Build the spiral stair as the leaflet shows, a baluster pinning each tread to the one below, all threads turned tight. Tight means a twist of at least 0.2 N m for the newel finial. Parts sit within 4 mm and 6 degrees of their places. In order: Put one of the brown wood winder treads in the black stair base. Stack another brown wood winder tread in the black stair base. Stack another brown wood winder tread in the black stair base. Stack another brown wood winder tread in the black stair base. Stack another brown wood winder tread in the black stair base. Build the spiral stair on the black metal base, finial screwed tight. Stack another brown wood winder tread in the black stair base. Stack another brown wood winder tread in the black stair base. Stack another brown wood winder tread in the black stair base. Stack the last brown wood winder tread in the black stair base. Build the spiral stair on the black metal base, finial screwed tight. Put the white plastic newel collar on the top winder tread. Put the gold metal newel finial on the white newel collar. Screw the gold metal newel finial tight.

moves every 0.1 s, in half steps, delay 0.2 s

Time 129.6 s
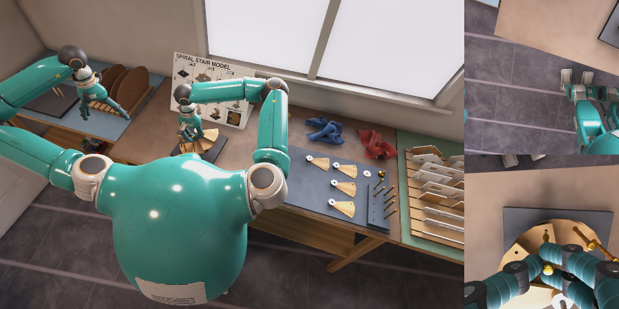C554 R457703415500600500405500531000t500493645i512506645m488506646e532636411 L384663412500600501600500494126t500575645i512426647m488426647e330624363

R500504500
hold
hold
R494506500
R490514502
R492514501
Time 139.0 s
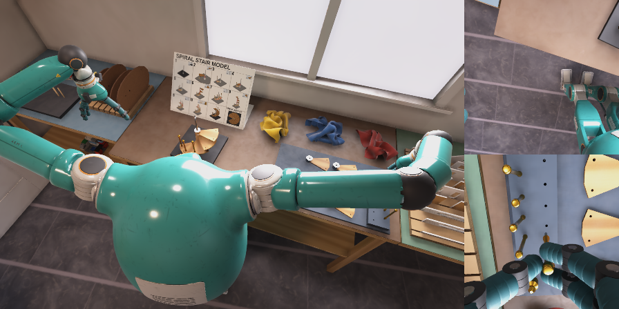C554 R648700367500600500405500530000t500492645i512506646m488506646e596622316 L384663412500600501600500494126t500575645i512426647m488426647e330624363

R441470519498492501500
R412490528500488500500
R390498532500486500500
R378500535501486502500
R377500537501486502500e497500486
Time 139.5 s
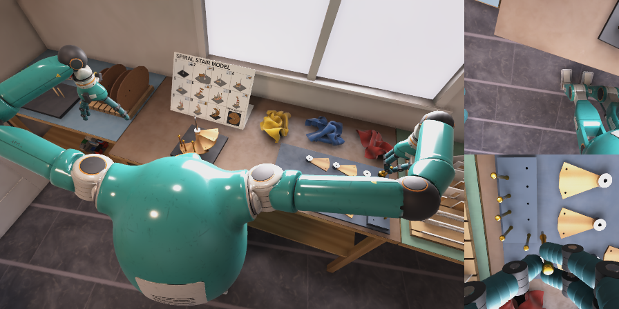C554 R636686370501600500403501525000t500492645i512506646m488506646e593619309 L384663412500600501600500494126t500575645i512426647m488426647e330624363

R377500537499484503500
R377500537499484503500
R375502538501484502500
R376500540501484502500
R377500537501486502500
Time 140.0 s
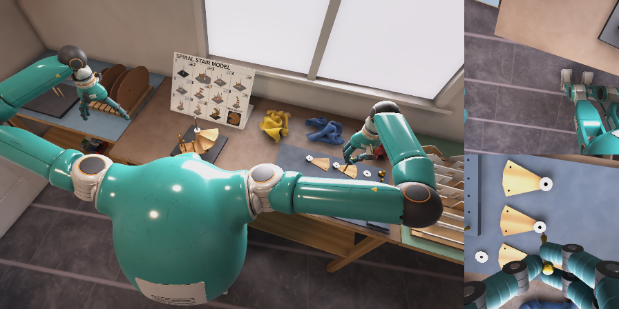C554 R602686380501600500401501511000t500492645i512506646m488506646e592618306 L384663412500600501600500494126t500575645i512426647m488426647e330624363

R377502537499486503500
R377502537499484503500
R377500537501484502500
R377500537501486502500
R375500538501484502500
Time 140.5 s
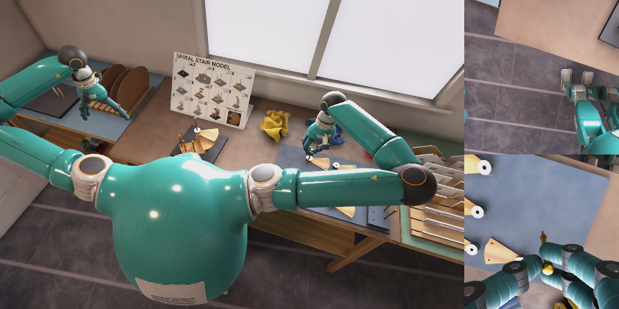C554 R569686390500600499400500497000t500492645i512506646m488506646e596620321 L384663412500600501600500494126t500575645i512426647m488426647e330624363

R377500537500484500500e490522635 Le499500498
R377500537500486500500e472514644
R377500537499486503500e458514641
R376500535499484503500
R376498535501484502500
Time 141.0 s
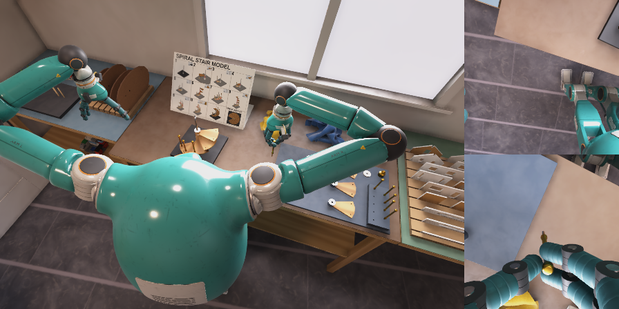C554 R535686399501600500402501483000t500492645i512506646m488506646e595625355 L384663412500600501600500494126t500575645i512426647m488426647e330624363

R376500535501486502500
R375500536501484502500
R376500535500484500500e395500594
R378500535500484500500e389498580
R383502535501486502500e392502566
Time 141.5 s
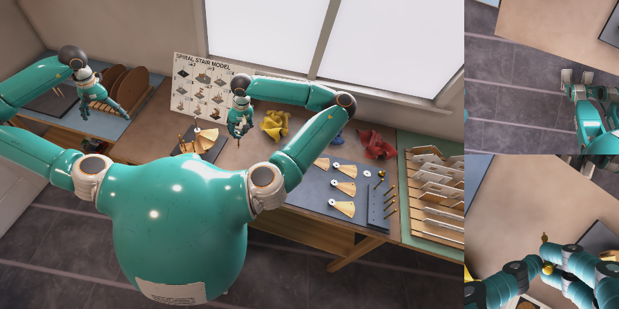C554 R502686409500600500405500469000t500492645i512506646m488506646e574629390 L384663412500600501600500494126t500575645i512426647m488426647e330624363

R399508528501488502500e407508549
R421516522501490502500e425512533
R448524516501492502500
R475530508
R491528504501498502500
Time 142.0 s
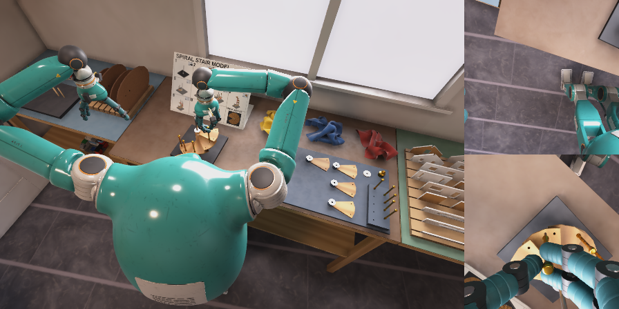C554 R473687417501600499410500457000t500492645i512506646m488506646e547630407 L384663412500600501600500494126t500575645i512426647m488426647e330624363

R496520501
R500514500 L500500500
R500510500
hold
R500502500
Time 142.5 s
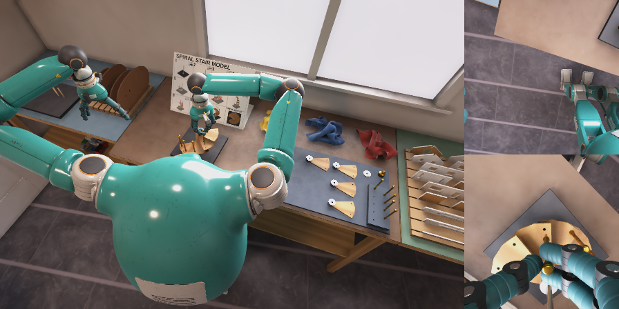C554 R469694418500600499411500455000t500492645i512506646m488506646e543634408 L384663412500600501600500494126t500575645i512426647m488426647e330624363

hold
hold
hold
R502502499
R503504497
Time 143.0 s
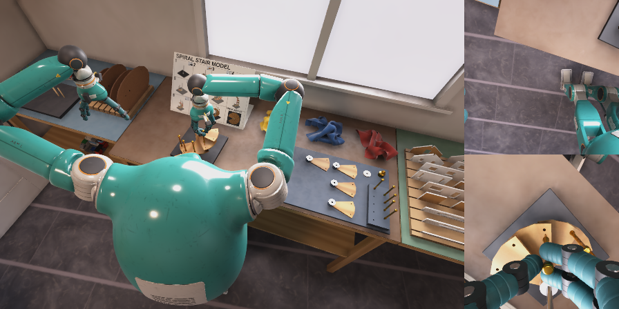C554 R469694418500600499411500455000t500492645i512506646m488506646e543634408 L384663412500600501600500494126t500575645i512426647m488426647e330624363

R503504497
R503504497
R503504497
R503504497
hold
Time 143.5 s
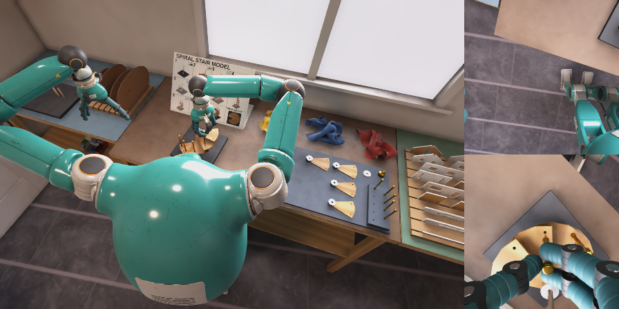C554 R470695418500600499411500455000t500492645i512506646m488506646e544635408 L384663412500600501600500494126t500575645i512426647m488426647e330624363

R502502499
hold
hold
hold
R498502501
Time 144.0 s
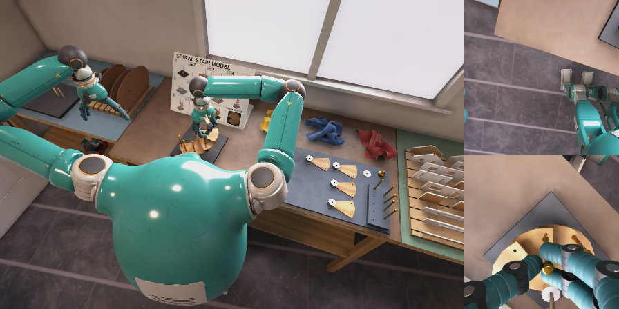C554 R470696417500600499411500455000t500492645i512506646m488506646e545635408 L384663412500600501600500494126t500575645i512426647m488426647e330624363

hold
R498504501
R498506501
R499512503
R499514503
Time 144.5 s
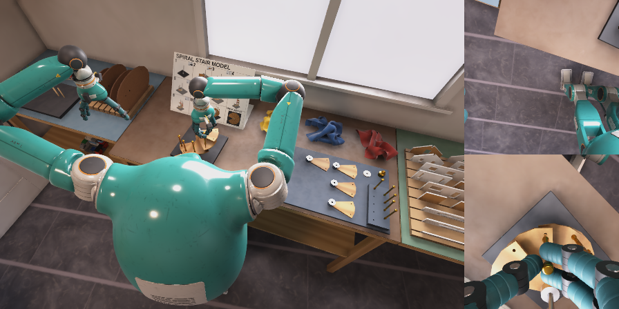C554 R470697417500600499411500455000t500492645i512506646m488506646e544635408 L384663412500600501600500494126t500575645i512426647m488426647e330624363

R500510500
hold
hold
hold
R501508504
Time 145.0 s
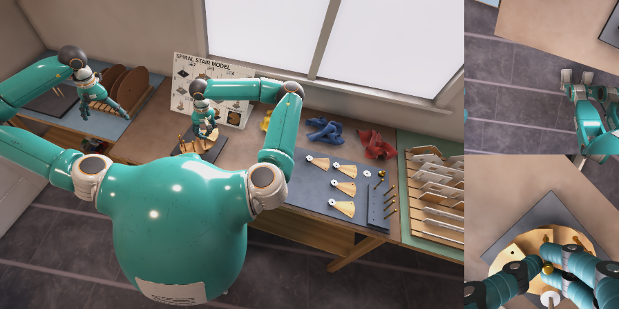C554 R470699418500600499411500455000t500492645i512506646m488506646e544637408 L384663412500600501600500494126t500575645i512426647m488426647e330624363

R501514508
R501518508
R500516504
R497516499
R496514495
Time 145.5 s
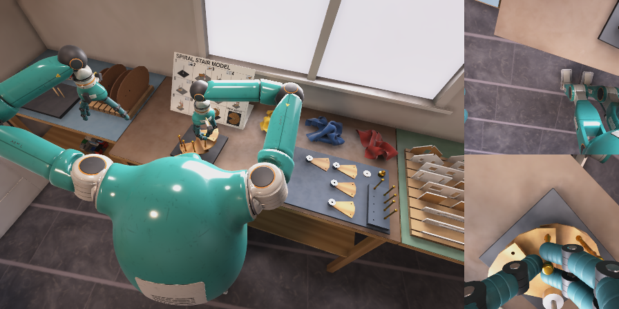C554 R470702419500600499411500455000t500492645i512506646m488506646e544638409 L384663412500600501600500494126t500575645i512426647m488426647e330624363

hold
R499502498
hold
hold
Rt500490501i500510501m500511501
R500502500t500488501i500512501m500512501
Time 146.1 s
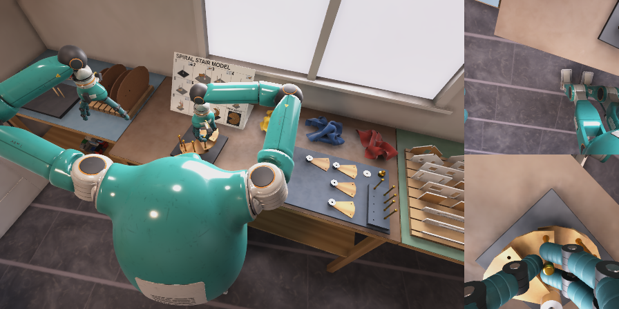C554 R470704418500600499411499455000t500492645i512506646m488506646e544640409 L384663412500600501600500494126t500575645i512426647m488426647e330624363

hold
Rt500496500
hold
hold
R499482498
R501460497
